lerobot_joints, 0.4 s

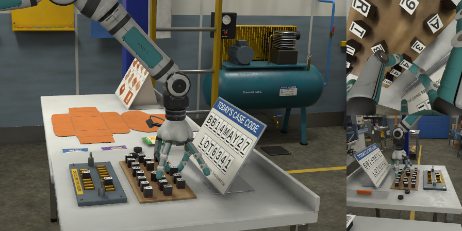R joints 9 69 67 -1 44 16, 708 -101 35, 0 -1 -100, 91 -41 0, 86, tips 0 -18 146, 111 -36 130, 10 14 147, -69 95 129, -111 -36 130. Torso joints 863. Base. Camera 178 -1453 563, 35 90 -25, 93 -35 2
{"j1.pos": 8.7, "j2.pos": 69.1, "j3.pos": 66.8, "j4.pos": -0.7, "j5.pos": 44.0, "j6.pos": 15.7, "grip.pos": 54, "thumb_x.pos": 0.0, "thumb_y.pos": -18.4, "thumb_z.pos": 146.1, "index_x.pos": 110.9, "index_y.pos": -36.0, "index_z.pos": 129.7, "middle_x.pos": 9.7, "middle_y.pos": 13.8, "middle_z.pos": 146.8, "ring_x.pos": -69.2, "ring_y.pos": 95.2, "ring_z.pos": 129.4, "little_x.pos": -110.9, "little_y.pos": -36.0, "little_z.pos": 129.7, "t1.pos": 862.9, "forward.pos": 0.0, "left.pos": 0.0, "turn_left.pos": 0.0}

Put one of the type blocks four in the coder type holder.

{"j1.pos": 9.7, "j2.pos": 58.4, "j3.pos": 84.1, "j4.pos": 0.1, "j5.pos": 37.2, "j6.pos": 14.2, "grip.pos": 45, "thumb_x.pos": 0.0, "thumb_y.pos": -13.5, "thumb_z.pos": 144.3, "index_x.pos": 112.3, "index_y.pos": -37.0, "index_z.pos": 129.1, "middle_x.pos": 6.8, "middle_y.pos": 6.1, "middle_z.pos": 142.8, "ring_x.pos": -69.1, "ring_y.pos": 94.8, "ring_z.pos": 129.3, "little_x.pos": -112.3, "little_y.pos": -37.0, "little_z.pos": 129.1, "t1.pos": 862.9, "forward.pos": 0.0, "left.pos": 0.0, "turn_left.pos": 0.0}
